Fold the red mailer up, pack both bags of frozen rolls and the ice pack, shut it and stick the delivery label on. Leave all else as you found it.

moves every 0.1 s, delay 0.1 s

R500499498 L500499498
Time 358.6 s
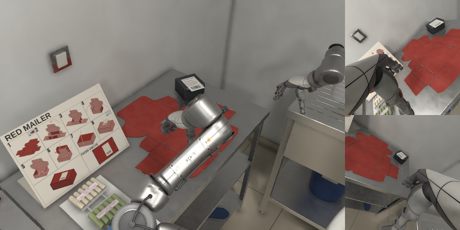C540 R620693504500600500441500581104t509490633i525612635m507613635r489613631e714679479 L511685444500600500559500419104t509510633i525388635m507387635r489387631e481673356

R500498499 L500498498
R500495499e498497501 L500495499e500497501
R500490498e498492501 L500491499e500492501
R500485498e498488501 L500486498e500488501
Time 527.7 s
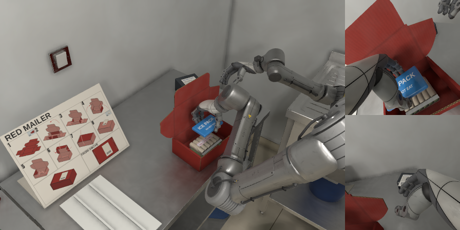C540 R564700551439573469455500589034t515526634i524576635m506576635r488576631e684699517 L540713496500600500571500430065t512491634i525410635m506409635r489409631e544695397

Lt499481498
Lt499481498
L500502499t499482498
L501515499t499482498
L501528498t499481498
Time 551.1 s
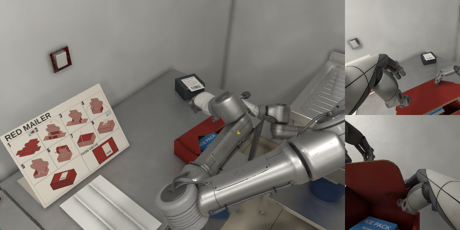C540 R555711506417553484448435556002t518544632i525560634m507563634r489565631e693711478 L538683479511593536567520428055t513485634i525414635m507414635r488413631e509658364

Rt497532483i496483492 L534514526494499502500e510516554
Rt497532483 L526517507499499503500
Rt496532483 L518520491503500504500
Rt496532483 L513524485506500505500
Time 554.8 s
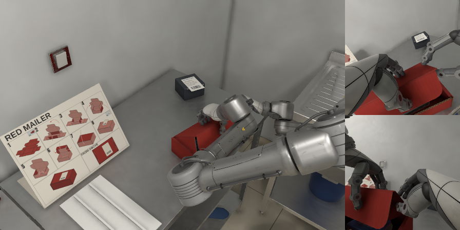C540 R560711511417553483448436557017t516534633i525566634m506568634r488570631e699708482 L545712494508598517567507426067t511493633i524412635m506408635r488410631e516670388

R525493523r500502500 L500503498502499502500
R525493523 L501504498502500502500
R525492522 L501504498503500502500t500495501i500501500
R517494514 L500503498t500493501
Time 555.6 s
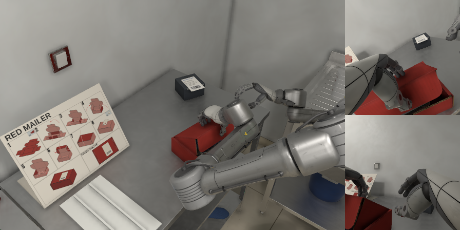C540 R577707526417553483448436557032t515526634i525574635m506575635r488576631e713701491 L546714493504598520567512427067t511493634i524412635m506408635r488410631e517672387

Lt500493500r500502500
R501499499 Lt500493500
R502498498 Lt500493500
Lt500493500
Lt500493500
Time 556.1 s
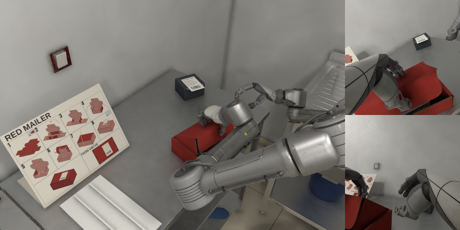C540 R577707526417553483448436557032t515526634i525574635m506575635r488576631e713701491 L546714493504598521567512427066t512492634i524413635m506408635r488410631e517672387

Lt500494500
Lt500494500
L499502499501500500500t500495500
L501506496504502503500t500495500
L502510493508503507500t500495500i500499500e505510484
R501499499 L504514492509502507500t500494500m500501500r500501500e509514483
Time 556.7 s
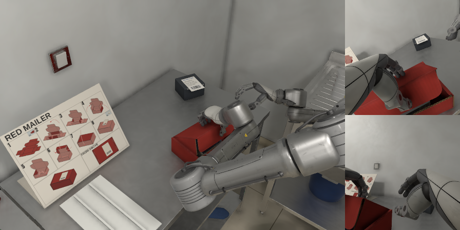C540 R577707526417553483448436557032t515526634i525574635m506575635r488576631e713701491 L546714493504598522567514427066t512493634i524413635m506409635r488411631e518673385

L504516492506500506500t500496500e510514487
L504511495497499503500t500499500m500501500r500501500
L502505499487498501500t500501500m500501500r500501500
L502501501483498500500t500501500m500501500r500499500
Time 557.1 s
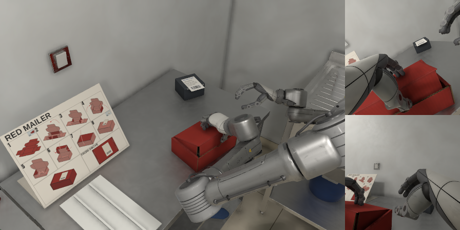C540 R578707526417553483448436557032t515526634i525574635m506575635r488576631e713701491 L548719491494595530563527427068t512493634i524411635m507406635r489409631e521678382

L502500500482498498500t500502500i500499500m499500500
L501500499483499494500t500502500i500498500m499499500r500498500
L500500499485500491500t500501500
L499504500487500489500r500499500e494487514
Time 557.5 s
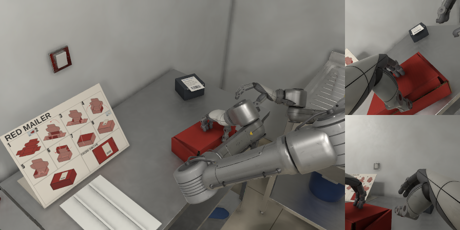C540 R578707526417553483448436557032t515526634i525574635m506575635r488576631e713701491 L548720491497600504565505424070t511494634i525410635m506406635r489409631e520674393

L499508500488500489500t500499500
L499506499492500493500
L500501499t500498500i500499500m500502500
L501494498499500499500m500501501
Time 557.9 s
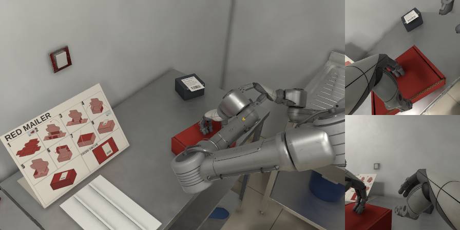C540 R578707526417553483448436557032t515526634i525574635m506575635r488576631e713701491 L548722491510599488564484425071t511494634i524410635m506405634r488408631e518669398

L501487498t500492500i500505500m500503501r500502500
L499482498500502500500t501480499i500513499m500506500
L497483498501504500500t501474497i499516498m500508499r500504500
L494486499502509499500t499503500i500498500m500501500
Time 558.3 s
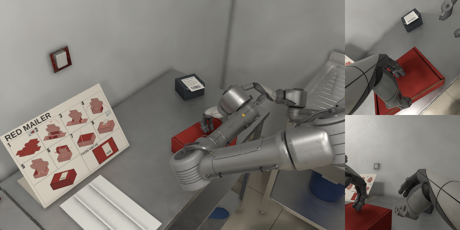C540 R578707526417553483448436557032t515526634i525574635m506575635r488576631e713701491 L548717490511598487563483425056t513484634i524415635m506408635r489409631e517668399

L492488499502513498500t499508501i501494501m501504500r500504500
L489491499502516498500r500503500
L488494499502518499500t500500501i500501500m500501500r500501500
L488495498502519499500t500499500m500502500r500503500e487481486
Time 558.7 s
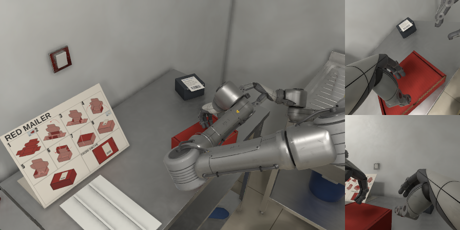C540 R578707526417553483448436557032t515526634i525574635m506575635r488576631e713701491 L545713490511599487549483414052t513483634i525416635m507414635r489414631e512662394

L488495498503519498500t500496499i500502500m500501500r500504500e488480487
L488495499503518498500t501487498i500506500m500504500r500504500
L488496499502518498500t500498500i500502500m500502500r500502500
L488496499502518498500t500501500i500502500m500504500r500503500
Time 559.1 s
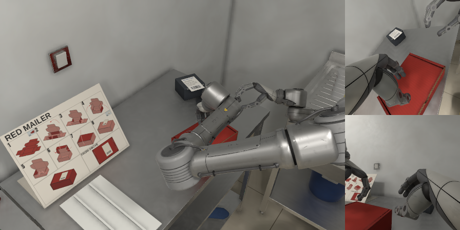C540 R578707526417553483448436557032t515526634i525574635m506575635r488576631e713701491 L540711490509599487522486404043t514477634i525419635m507416635r489417631e507654389

L488496498503518498500t500498500i500502500m500501500r500504500
L488496498503518498500t500501500i500501500r500501500
L488495498502519498500t500498500i500503500m500503500r500503500
L488495499502519498500m500504500r500503500
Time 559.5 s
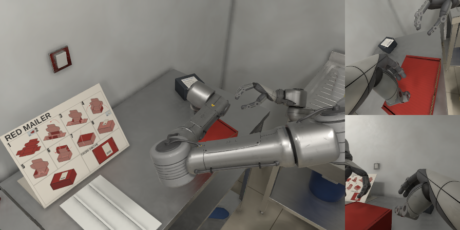C540 R577707526417553483448436557032t515526634i525574635m506575635r488576631e713701491 L534710490508599489495489401039t514475634i525422635m507419635r489421631e504647386

L489496499503518498500t500497500i500504500m500504500r500504500
L489496499503518499500m500504500r500503500
L488496498502519499500t500495500i500503500m500501500r500504500
L488495499502519499500t501482496i499510498m500505499
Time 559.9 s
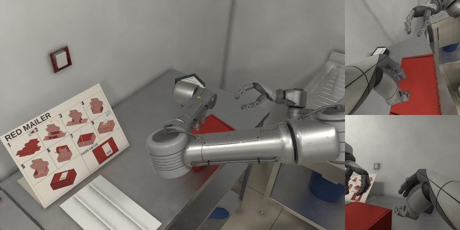C540 R577707526417553483448436557032t515526634i525574635m506575635r488576631e713701491 L529708490507599490467493406033t515473634i525426635m507424635r489425631e502639387

L488495499502519498500t500500501i500502500m500502500
L489496499502519498500t500502502i500501501m500504501r500502500
L489496499502519498500t499502501i500499501m500500501r500503500
L489496499502518499500t501484496i499509498m500504499r500503500
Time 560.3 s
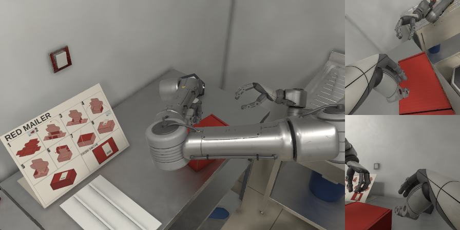C540 R577707526417553483448436557032t515526634i525574635m506575635r488576631e713701491 L524707490507599491442497419024t515468634i524430635m507427635r489428631e501636390

L489496498502517499500t500499500i500502500m500503500
L494497498501511499500t500498500i500501500m500502500
L499498499t499507501i501497501m500502500
Lt499504501m500501500
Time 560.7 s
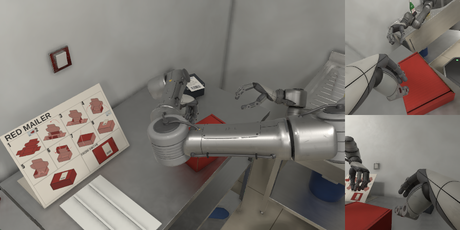C540 R577707526417553483448436557032t515526634i525574635m506575635r488576631e713701491 L519705490507599493425501434014t517462633i524434635m507430635r489431631e503637394

hold
Li500499500
hold
L500499498
L500498497
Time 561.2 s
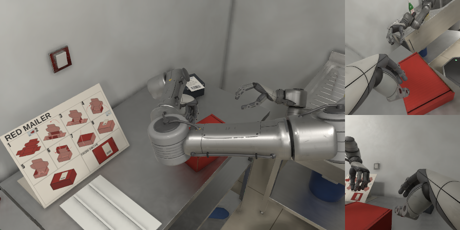C540 R578707526417553483448436557032t515526634i525574635m506575635r488576631e713701491 L519705490507599492424500435019t516467635i525432635m507431635r489431631e503637395

hold
hold
hold
R500499499
R498498497500498501500
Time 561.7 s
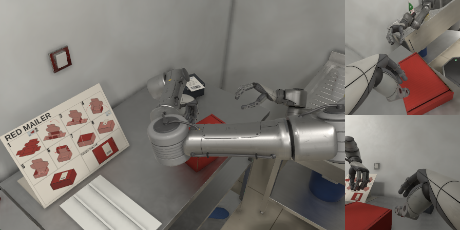C540 R578707526417553483448436557032t515526634i525574635m506575635r488576631e713701491 L519705489507599492424500434019t516467635i525432635m507431635r489431631e502637394

R494497493501496502500
R490496490502494503500
R487494488502492505500
R485491486502490506500e488500518
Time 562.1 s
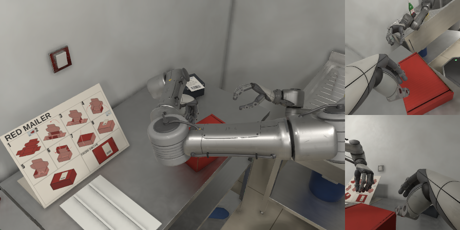C540 R575706523416551480447434553032t515526634i525574635m506575635r488576631e711701493 L519705489507599492424500434019t516467635i525432635m507431635r489431631e502637394

R483488484503488508500e487498523
R482487484503488510500e484497524
R481485485503489513500e481497524
R481484486504491514500e479496526
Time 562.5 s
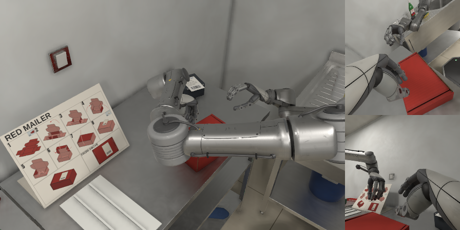C540 R566700516415540466448424540032t515526634i525574635m506575635r488576631e706701501 L519705489507599492424500434019t516467635i525432635m507431635r489431631e502637394

R481483490504493515500e478495528
R481482494503496516500e476493529
R481483500502500516500e474491530
R481486507502504515500e474489530
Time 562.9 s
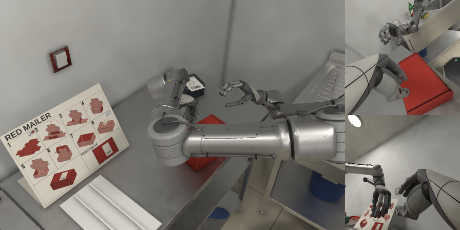C540 R557692512411521460465412532032t515526634i525574635m506575635r488576631e697699512 L519705489507599492424500434019t516467635i525432635m507431635r489431631e502637394

R481490513501509513500e473487529
R481495519501513509500e473485528
R481500525501517505500e473484528
R482505530501520502500e474483527
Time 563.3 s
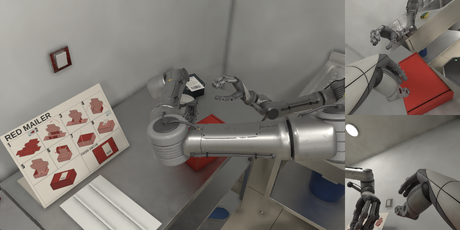C540 R549688520404505474486407534032t515526634i525574635m506575635r488576631e686693524 L519705489507599492424500434019t516467635i525432635m507431635r489431631e502637394

R484511534502523498500e475482525
R487517536503524493500e477481523
R491521537503525489500e479480521
R496524537504525486500e480480519
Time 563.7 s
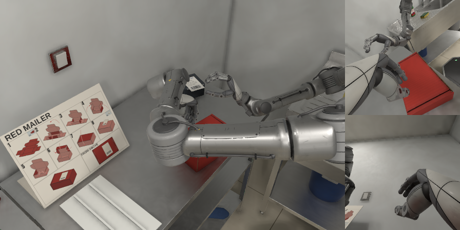C540 R542695537401509508494406535032t515526634i525574635m506575635r488576631e676685535 L519705489507599492424500434019t516467635i525432635m507431635r489431631e502637394

R500525536504523483500e482480517
R504525533504521482500e483482516
R507523530505520482500e485483514
R510521526504518482500e486485512
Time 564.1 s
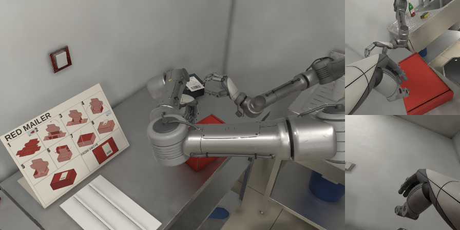C540 R543707554414530541483407532032t515526634i525574635m506575635r488576631e669677542 L519705489507599492424500434019t516467635i525432635m507431635r489431631e502637394

R510517521503515484500e488486509
R510514517503511486500e490489507
R509510513503508489500e492491505
R507506508502506492500e494494504
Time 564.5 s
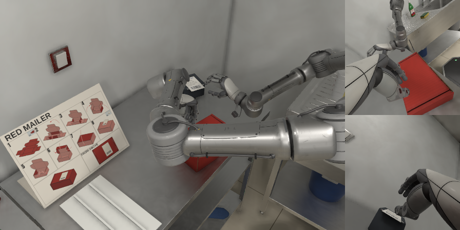C540 R547715564432544558470410532032t515526634i525574635m506575635r488576631e665671546 L519705489507599492424500434019t516467635i525432635m507431635r489431631e502637394

R504502503
hold
hold
hold
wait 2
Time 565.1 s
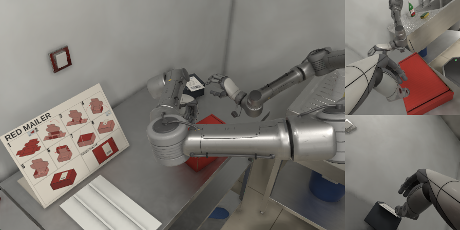C540 R549716566436547561466412533032t515526634i525574635m506575635r488576631e664670548 L519705489507599492424500434019t516467635i525432635m507431635r489431631e502637394

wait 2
R494508506501500501500t500502500i500501500r500498500
R487519514502500502500t501506499i500498500m500499500r500497500
R484523517503499503500t500502500i500499500r500500501
R484521517503499503500i500501500r500498500
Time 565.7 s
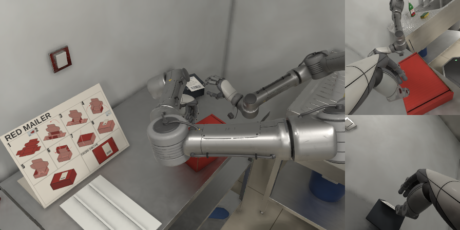C540 R545721570435544562468410531028t515530634i525574635m506575635r488573631e660673545 L519705489507599492424500434019t516467635i525432635m507431635r489431631e502637394

R482516518502500502500t500504500i500499500m500499500
R480510519501500501500t500501500i500499500m500499500e469504489
R484504515t500502500i500499500
R490500509t500498500i500499500m500498500
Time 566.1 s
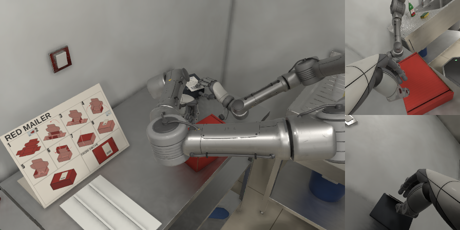C540 R537728578434541563471409528026t515531634i525573635m506573635r488572631e650677540 L519705489507599492424500434019t516467635i525432635m507431635r489431631e502637394

R496499504
hold
hold
Rt500501500i500499500m500499500r500499500
Rt501505500i500496500m500495500r500496500
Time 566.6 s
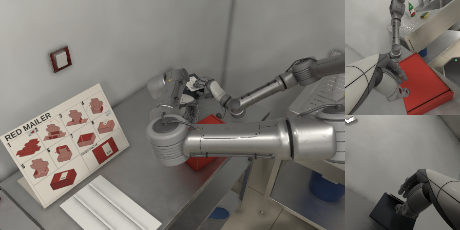C540 R535728580434541563470409528026t515530634i525572635m506572635r488572631e646677539 L519705489507599492424500434019t516467635i525432635m507431635r489431631e502637394

hold
Rt501504500i500496500m500495500r500496500
Rt501504500i500496500m500495500r500496500
Ri500496500m500495500r500496500
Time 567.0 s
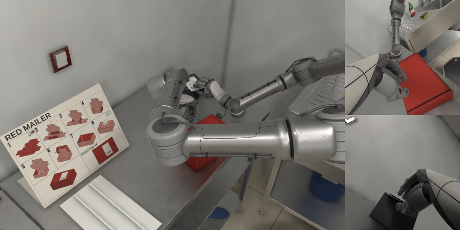C540 R535728580434541563470409528018t516534634i525568635m506567635r488568631e646677539 L519705489507599492424500434019t516467635i525432635m507431635r489431631e502637394

Rt501504500i500496500m500495500r500496500
Rt501504500i500496500m500495500r500496500
Ri500496500m500495500r500496500
Rt501503500i500495500m500495500r500496500
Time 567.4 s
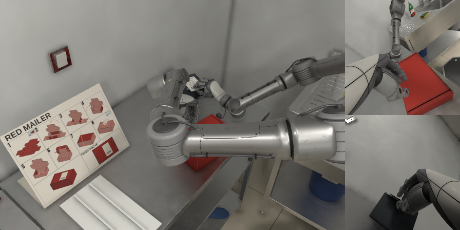C540 R535728580434541563470409528006t517539634i525563635m506560635r488563631e646677539 L519705489507599492424500434019t516467635i525432635m507431635r489431631e502637394

Rt501503500i500495500m500500499r500496500
Rt500502500i500495500r500496500
Rt500503499i500499499m500497499r500494500
Rt501508497i499496498m500495499
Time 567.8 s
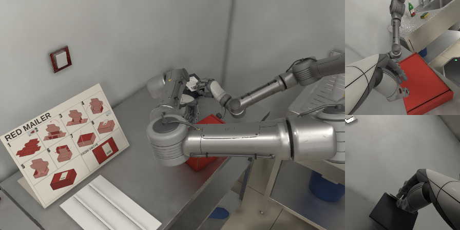C540 R535728580434541563470409528001t517541635i525558636m506559635r488557631e646677539 L519705489507599492424500434019t516467635i525432635m507431635r489431631e502637394

Rt501514495i498494497m500494498r500498499
Rt501514495r500497499
Rt501513495i499494497
Rt501513496m499494498
